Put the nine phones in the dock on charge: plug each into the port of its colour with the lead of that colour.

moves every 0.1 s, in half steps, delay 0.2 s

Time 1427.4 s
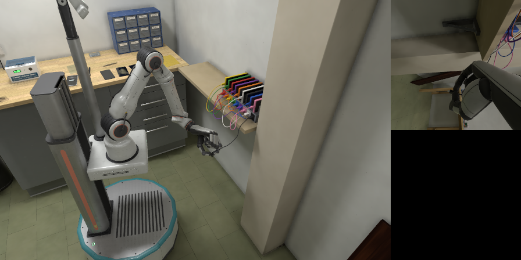C538 R522755509522558422596473508000t525553654i528576657m510564589r486561580l469559572e448625533

R537554511475474512500
R537544511481480508500
R535534513484484505500
R535526513490488505500
R535522513492490505500
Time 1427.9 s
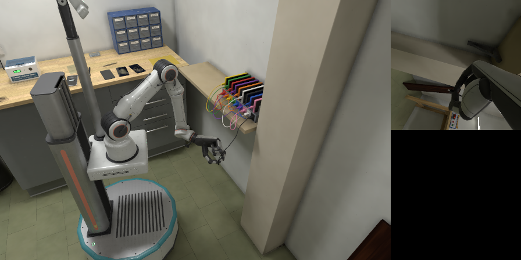C538 R533771512538537415592492538000t526553655i527576657m510564589r486561580l469559572e463644540

R535520513494492504500
R533520513494492502500
R531518514494492502500
R527516512494492502500
R523514508496494502500
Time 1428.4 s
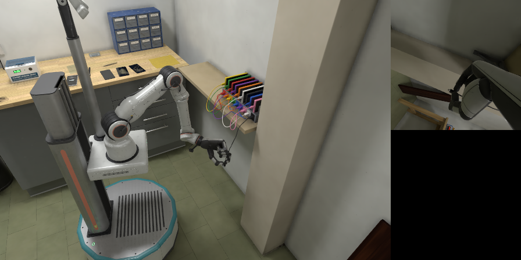C538 R542777517544531416589500546000t526553655i527576656m510564589r486561580l469559572e468652541

R516512505498496502500
R512506503498496500500
R508502503
hold
hold
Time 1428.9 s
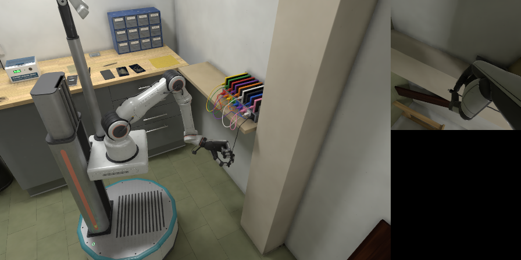C538 R548781519547528416587504550000t526553655i527576656m510564589r486561580l469559572e470657542

hold
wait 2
Rt501506497i501493496
Rt500499500i500499500
Ri500501500
Rt500498500i500502500
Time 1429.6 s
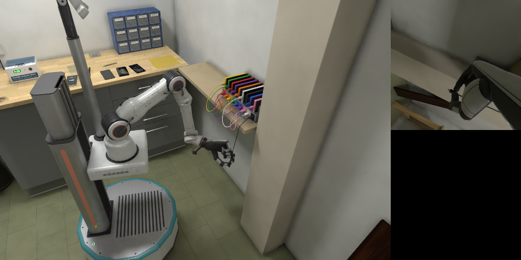C538 R549781520548528417586503551000t526553655i527576657m510564589r486561580l469559572e471657542

Rt500498500i500503500
Rt500497500i500503500
Rt500492500i499510500m500499506r500497504l501498503
Rt500494500m500499508r500495505l501496505
Rt499497500m499499508r500498508l501498507
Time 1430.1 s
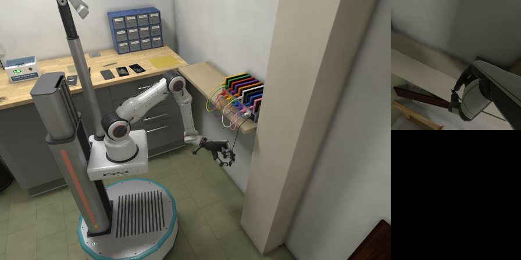C538 R549781520548528417586503551002t525549655i526580657m510564589r486561580l469559572e471657542

Ri499502500m499500509r500499505l500499504
Ri499501500m499499508r500500504l500500503
Rm500498505r500500503l500500502
Rm500500503r500500503l501500502
Rr500500503l501500502
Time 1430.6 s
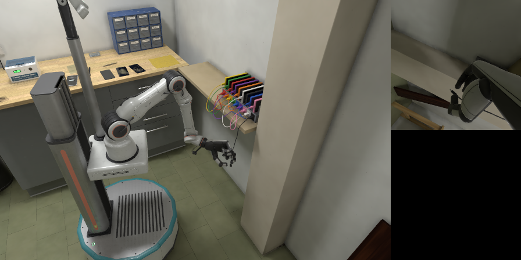C538 R549781520548528417586503550009t524544655i525589657m509562603r486557588l469556580e471657542

Rm500501502r500500503l501500502
Rr500500503l500500503
hold
hold
Rl501500501
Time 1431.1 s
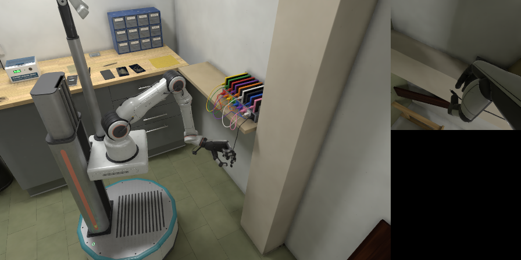C538 R549781520548528417586503551009t524545655i525589657m509562605r486557593l469556584e471657542

hold
R498496498
hold
hold
hold
R496498502t500499500i500500499
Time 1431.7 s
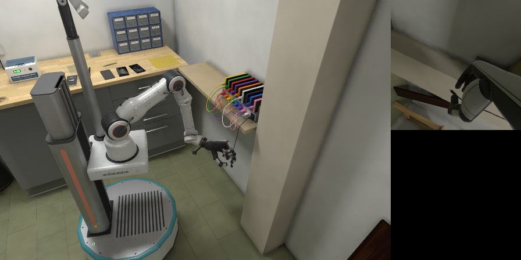C538 R549781520548528417586503551009t524545655i525589657m509562605r486557594l470556585e470657541

R491494507
R483488509
R474484506
R466478501
R461476491
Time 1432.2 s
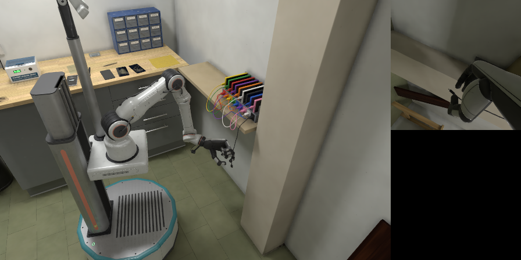C538 R546780521548528417586503551010t524544655i525589656m509562605r486557594l470556585e469656543

R460476483
R464478481
R473484484
R481490490
R492494495
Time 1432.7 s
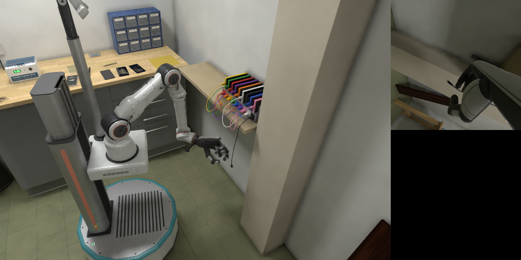C538 R537774518548528417586503551010t524544655i525589656m509562605r486557594l470556585e465649543

hold
R500498498
hold
hold
hold
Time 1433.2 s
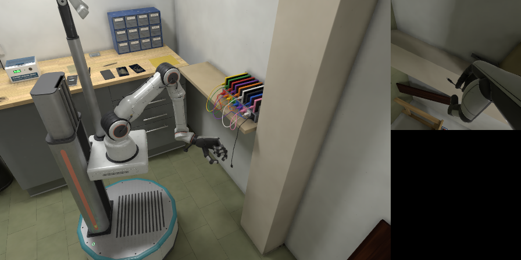C538 R535773517548528417586503551010t524544655i525589656m509562605r486557594l470556585e464648543

hold
R508504503504500496500t500502499i500499500
R521512508507498489500t500504499i500497499m500500498r500500498l500500498
R535520511510496481500t500502500i500499500m500501500r499500500l500500499
R543524515514496477500t500499501m500500501r500500501l500499500
R543524511514496477500r500500501l500500501
R536520503510496481500m500500501
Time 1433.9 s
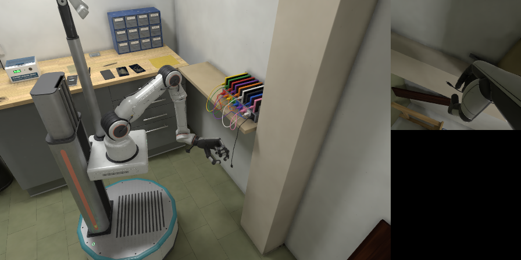C538 R540776519551529419586495551007t524547654i525588656m509562604r486557593l470556584e467653543

R525512490507496489500
R518504480
R512500477
R507500483
hold
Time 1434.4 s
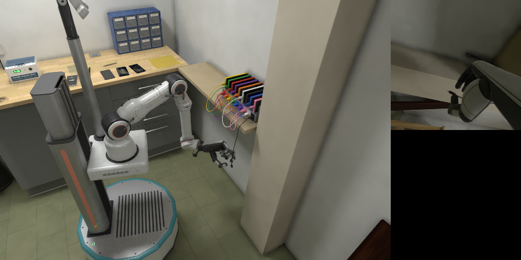C538 R549780519556529422583479552009t524544655i525589656m509562606r486557594l469556585e473662541

hold
hold
Rt500506499i500496500
hold
Ri500495500
Ri500495500
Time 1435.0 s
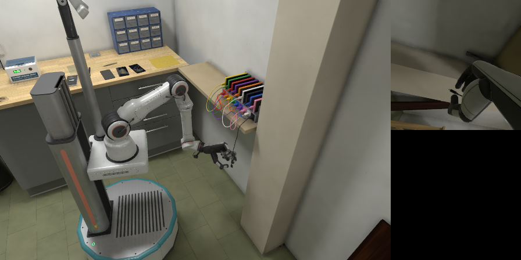C538 R550781518556529423583479552008t524545655i525588656m509562606r486557594l469556585e474663540

Rt500502500i501495500
Ri501495500
Rt500503500i501495500
Rt500503500i500495500
Rt500504500i500495500
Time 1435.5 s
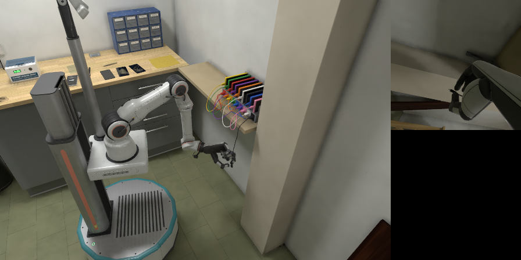C538 R550781518556529423583479552000t524551654i526581657m509562606r486557594l469556585e474663540

Rt500504500i500496500
Rt500504500
Rt500504500
Rt500501499i500497498
Rt501507496i502491495m500500496r500501497l501500497
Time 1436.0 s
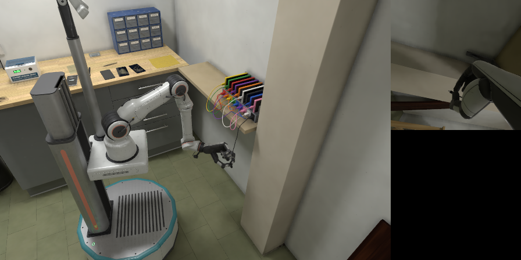C538 R550781518556529423583479552000t524556655i526576657m509562606r486557594l469556585e474663540

Rt502512493i503486492m500499495r500500496l501501496
Rt502514493i503485492r500500496
Rm500500495r500500496l501501496
Rm500500495r500500496
Rr500500496l501501497
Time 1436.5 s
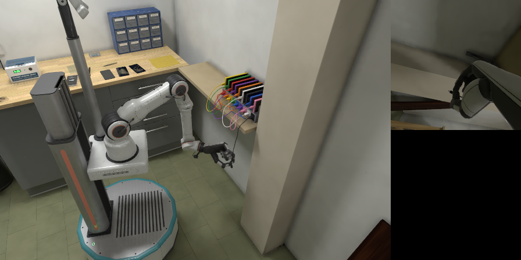C538 R550781518556529423583479552000t524558653i528573656m509561601r486557590l470556581e474663540

Rm500500496r500501496l500501497
Rt502509496i502491495m500500496r500501496l500501497
Rt501506496i501494495m500500498r500500498
Rt501498498i500503498m500500503r500499503l501499502
Rt500488501i498513500m500500509r499499506l500500505
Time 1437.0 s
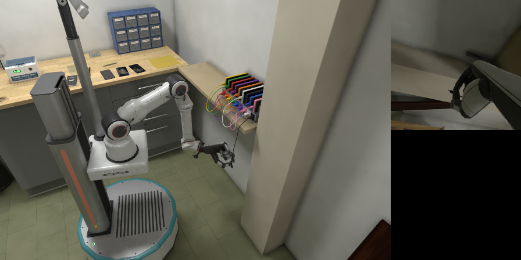C538 R550781518556529423583479552000t524558654i528573656m509561594r486558584l470558576e474663540

Rt500485502i498516501m500500507l500499505
Rt499489502r500500503
Rt500495501m500500503r500500503l500500502
Rm500500503r500500503l500500502
Rt500501500m500500503r500500503l500500502
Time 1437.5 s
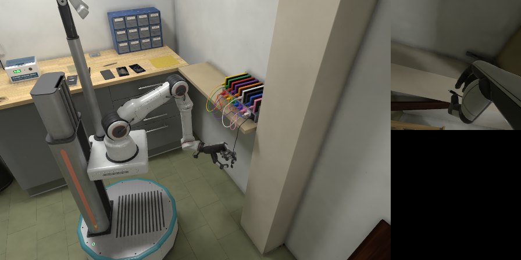C538 R550781518556529423583479552009t524544654i525589656m509561601r486557590l469557581e474663540

Ri500499500m499501502r500500503l500499502
hold
Rl501499501
Rl501499501
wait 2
R500498496
R502498494500502500500
R503500492500504500500
R505500492500504500500t500501500
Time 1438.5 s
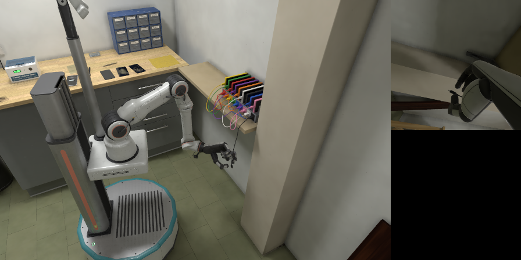C538 R550781517556529423583479552009t524545655i525590657m508561605r486557594l470555584e474663540

R503500492
hold
R498498498
hold
hold
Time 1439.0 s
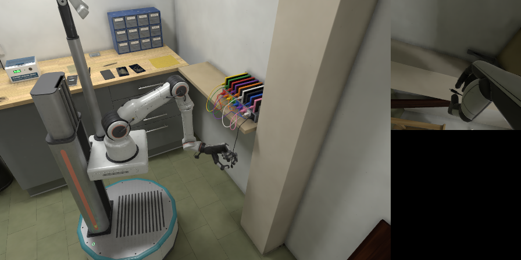C538 R551781516555529421584479551008t524546655i525589657m508561605r486557594l470555584e475663539

hold
R500498500
R502498500t500502500i500498500
Rt500504500i500496500
hold
Rt500503500i500496500
Rt500502500i500496500
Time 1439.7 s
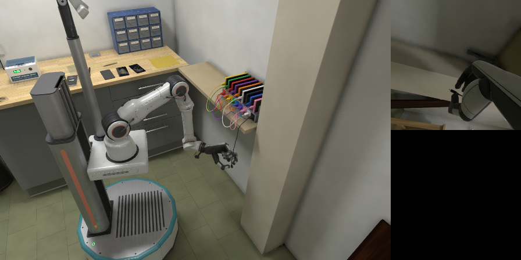C538 R551781516555529421584479551005t524548655i525588657m508561605r486557594l470555584e475663539

Rt500502500i500496500
Rt500503500i501496500
Rt500503500i501495500
Rt500503500
Rt500503500i500495500
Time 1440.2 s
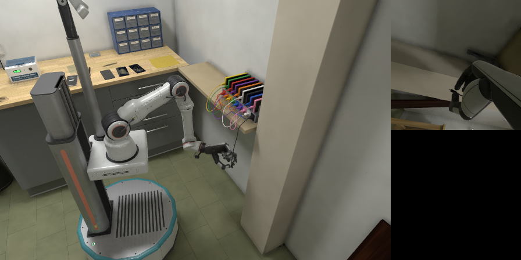C538 R551781516555529421584479551000t524552655i526583657m508561605r486557594l470555584e475663539

Rt500503500i500495500
Rt500504500i500495499
Rt501501499i501497498r500501499
Rt501507495i502492494m500500497r500501497l500501498
Rt502512492i503487491m500500495r500500496l501500496
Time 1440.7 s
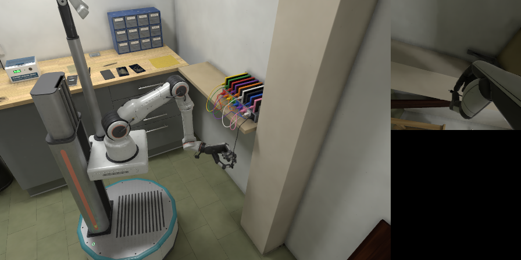C538 R551781516555529421584479551000t524555656i526578658m508561605r486557594l470555584e475663539

Rt502515492i502486492r500500496l501501496
Ri502486492m501500495r500500496l501501496
Rm501500496r500500496l501501496
Rm500500496r500500496
Rm500500496r500501496l500501497
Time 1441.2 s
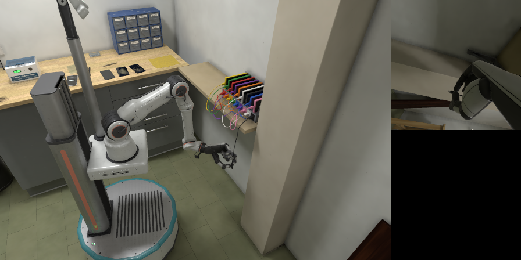C538 R551781516555529421584479551000t524554655i527578657m509562599r486557589l470557579e475663539

Rm500500496r500501496l500501497
Rt501511494i501489494l500500498
Rt500504498i500496498m500500501r500499501l501499501
Rt500499500i500501500m500500503r500499503
Rt500498500
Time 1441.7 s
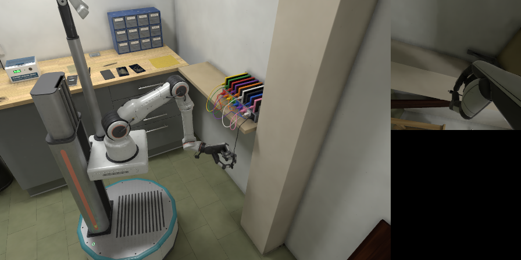C538 R551781516555529421584479551000t525555655i527578657m509562593r486558583l470557575e475663539

Rt500497500i500503500l500500501
Rt500495500i499505500m500500502r500500502l500500502
Rt500495500i498507500m500500506r500500503l500499504
Rm500500507r499501505l500499505
Rm500500506r499501505l500499505
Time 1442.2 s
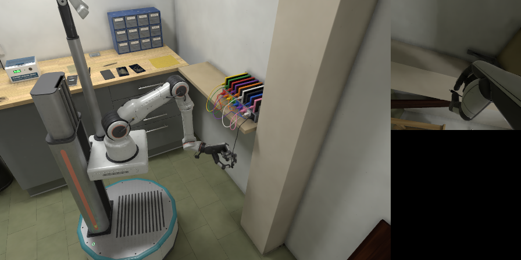C538 R551781516555529421584479551000t524551655i527582657m509562597r487557587l470557578e475663539

Rr500500503l500500503
Ri500500499m499500502r500500503l501500502
hold
Rm500501501
hold
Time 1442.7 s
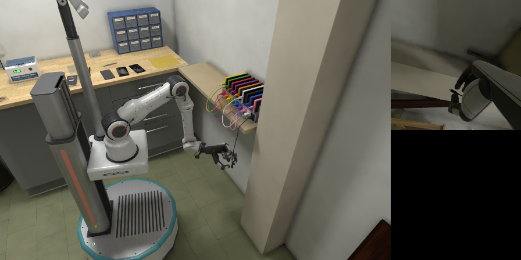C538 R551781516555529421584479551004t524548655i526586657m509561604r486557593l470556584e475663539

hold
R502498498502502500500m500500501
R503498494
R505498492500502500500
R503500492500502500500
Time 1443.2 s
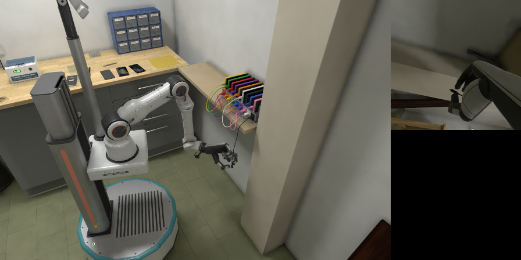C538 R552781516554529421584479550005t524548655i526586656m509562605r486557594l470556584e475663539

R502500496
hold
Rt500503500i500498500
Rt500505500i500495500
hold
Rt500504500i500495500
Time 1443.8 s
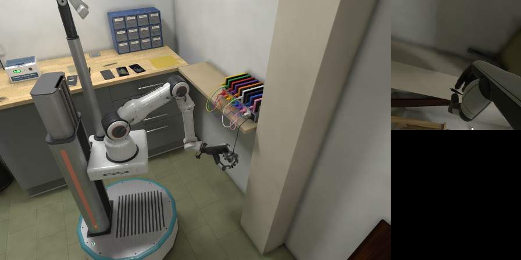C538 R552781515553529421585479549004t524548655i526586656m509562605r486557594l470556584e475663538

Rt500503500i501495500
Rt500498500i500499500
Rt501503497i501495497m500500498r500500498l500500499
Rt501509495i501491494m500499495r500500496l500500496
Rt502514493i503487493r500500496l501500496
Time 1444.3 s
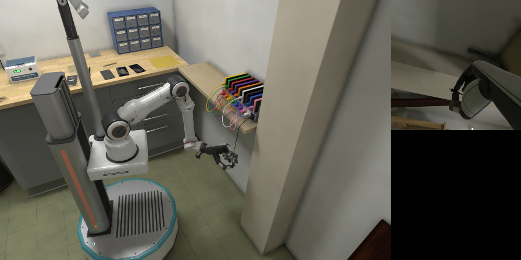C538 R553781515553529421585479549000t524553655i526580657m509562605r486557594l470556584e475663538

Rm500500495r500500496l501501496
Rt501512495i502487494m500500495r500500496l501501496
Ri501487493r500500496
Rt502512495m500500496r500501496l500501497
Rm500500496r500501496l500501497
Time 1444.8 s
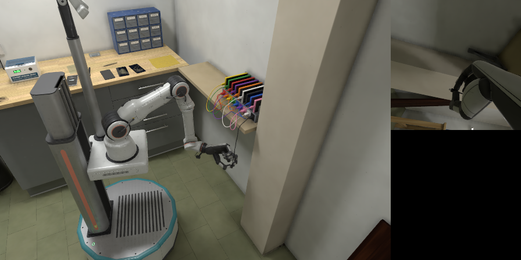C538 R553781515553529421585479549000t525555653i527578656m509561598r486557588l470556579e475663538

Rt502509496i502490495m500500497
Rt501503499i501497499m500500501r500499501l501499501
Rt500499500i500501500m500500503l500499502
Rt500499500r500499503
Rt500498500i500501499r500500501l500500501
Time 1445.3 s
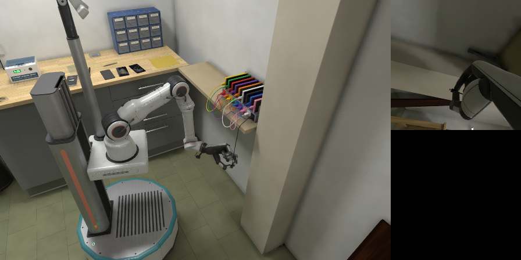C538 R553781515553529421585479549000t524555653i526579657m509561594r486558583l470557575e475663538

Rt500498499i500502499
Rt500496499i499504499
Rt500496500
Rt500498501i499503501m500500503r500500502l501500502
Rt500499501m500499504r500500503l500500502
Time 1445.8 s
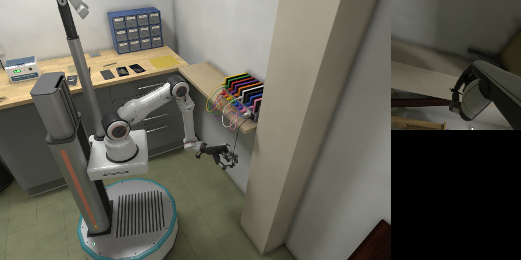C538 R553781515553529421585479549000t524552653i526582656m509561596r487557586l470557577e475663538

Rt500499501m499500507l500500504
Rm499501505r499500503l500500504
Rm500500503r499500503l500500502
Rm500501503r500500503l500500502
Rr500500503l500499502
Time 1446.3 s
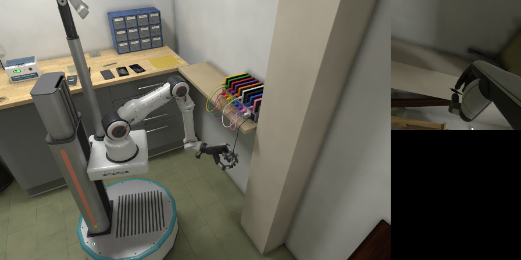C538 R553781515553529421585479549003t524548654i525586657m509561603r486557589l469556581e475663538

R498496500
R498496502l501499501
R496498502l501500501
R496500502
hold
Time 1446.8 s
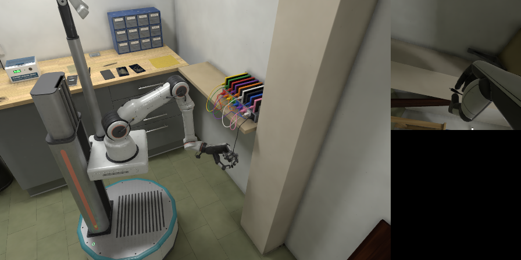C538 R552781515553529421585479549004t524548654i525586657m509562605r486557593l469555584e475663538

hold
Rt500502500i500497499
Rt501505501i501494500
hold
Rt500504500i501495500
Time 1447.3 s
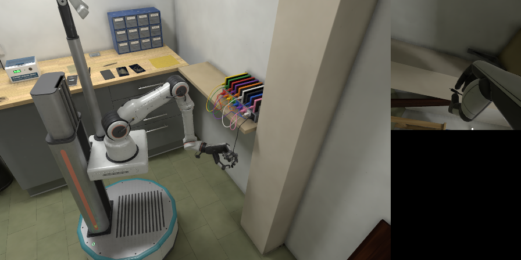C538 R552781515553529421585479549004t524548654i525585657m509562605r486557593l470556585e475663539

Rt500503500i501494500
Rt500501498i500497498
Rt501505496i501493495m500500497r500501497l500500497
Rt502510494i502489492m500499495r500500496l501500496
Rt501512495i502488493r500500496l501501496
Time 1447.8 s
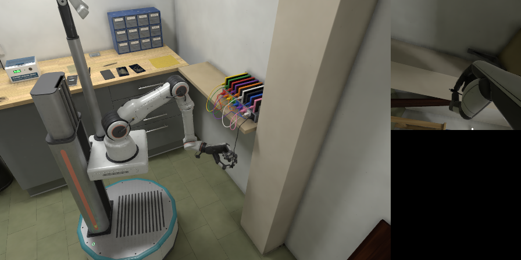C538 R552781515553529421585479549000t524553655i526579658m509562605r486557593l470556585e475663539

Rt501511496m500500495r500500496l501501496
Ri502488494m500500495r500500496l501501496
Rr500501496
Ri503487493m500500496r500501496l500501497
Rt501507498i502490495
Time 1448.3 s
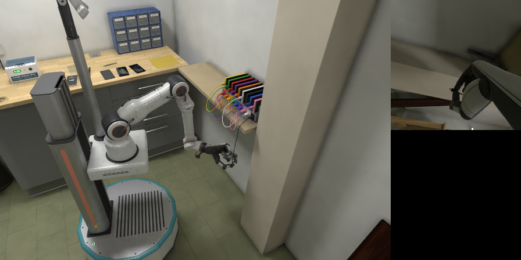C538 R552781515553529421585479549000t525555653i526579657m509561598r486557587l470557579e475663539

Rt500502499i500497498m500500501r500500501l500499500
Rt500499500i499500500l500499502
Rt500499500i500501500
Rt500498500i500502500r500500501l501500501
Rt500498499i500502499
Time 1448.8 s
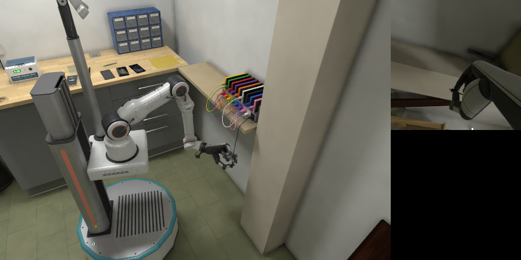C538 R552781515553529421585479549000t524554653i526580657m509561596r486557585l470557577e475663539

Rt500496500i499504499
Rt500497500
Rt500498501i499503500m500500503r500500503l500500502
Rt500499501m500501505l500498503
Rt500499501i500501500m500502505r499500503l500498504
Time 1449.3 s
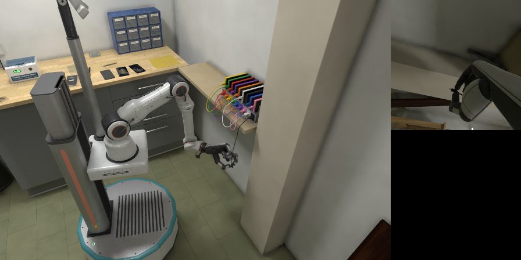C538 R552781515553529421585479549001t524550653i525584657m509561597r487557586l470557578e475663539

Rt500499501m500500503r499500503l501499503
Rm500500503r499500503l501500503
Rm499500503r500500503
Rl500501502
R498498502504500502500m500500502r500500502
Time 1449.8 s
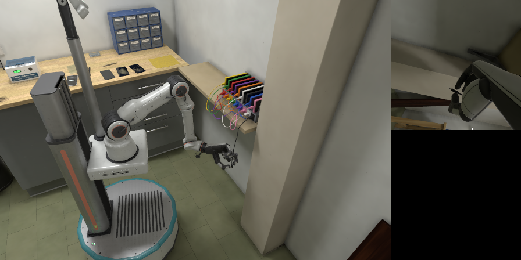C538 R552781515553529421585479549004t524548654i525586657m509562602r486557591l470555583e475663539

R496498504506500503500r500500501
Rm500500501
hold
hold
Rt500505500i500495500
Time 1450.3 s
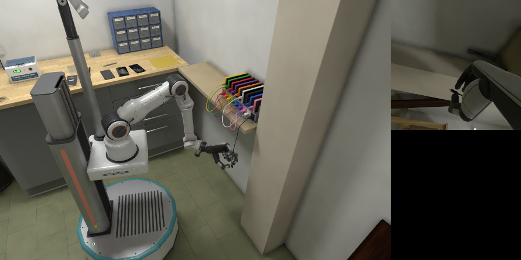C538 R552781516553532421585479548004t524548654i525586657m509562605r486557594l470556585e474661539

hold
Ri500495500
Rt500503500i501494499
hold
Rt500503500i501494500
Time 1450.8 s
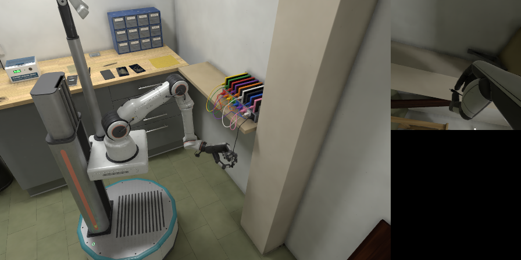C538 R552781516553532421585479548000t524553654i525582657m509562605r486557594l470556585e474661539

Rt500503500i500495500
Rt501501499i500498499
Rt501507496i501493495m500500496r500501496l500500497
Rt502511493i502489492m500500495r500500496l501500496
Rt502513493r500500496l501501496
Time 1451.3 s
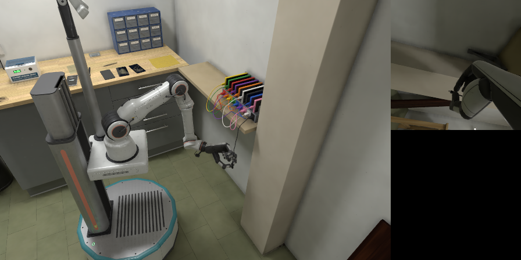C538 R552781516553532421585479548000t524554655i526578658m509562605r486557594l470556585e474661539

Rt502515493i503487493m500500495r500500496l501501496
Rm500500496r500500496
Rm500500496r500501496l501501497
Ri501487492m500500496r500501496l500501497
hold
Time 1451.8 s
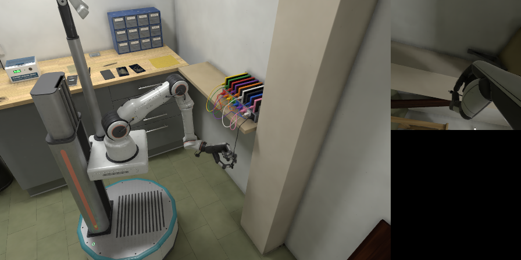C538 R552781516553532421585479548000t524555655i528577657m509562598r486557587l470557579e474661539

Rm500500496r499501496l500501497
R500498500m500500496r499501496l500501497
hold
Rm500501497r500502498l500501498
R500498498
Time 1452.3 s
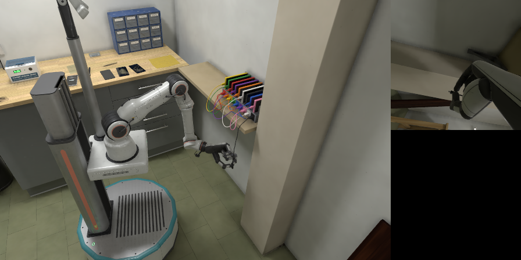C538 R552781516553532421585479548000t523555655i526578657m509562592r486559582l469559574e474661539

hold
hold
R502498500502510502500
R502496500504520504500
R504496504504528506500
R504498504505532508500
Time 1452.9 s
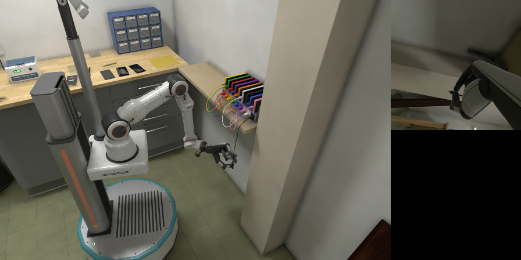C538 R552781516550533420586479546000t523555655i526578657m509563589r486560580l469560572e474661539

R504498502505534508500
R504496502505532508500
R504496502505530508500
R504498502504526506500
R502498500502514504500
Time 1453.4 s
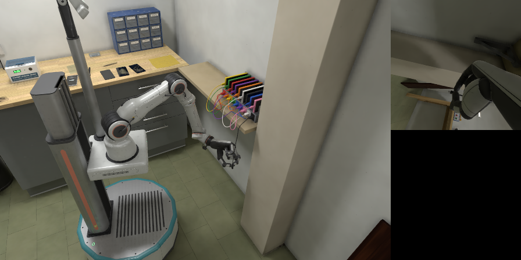C538 R552781516524538411597484519000t523555655i526578657m509563589r486560580l469560572e472662543

Rt503510494i502490494m500501500
Rt501504498i501496498
Rt500499500i500501500m500499500
Rt500499500i500502500m500499500
Rt500497500i500503500
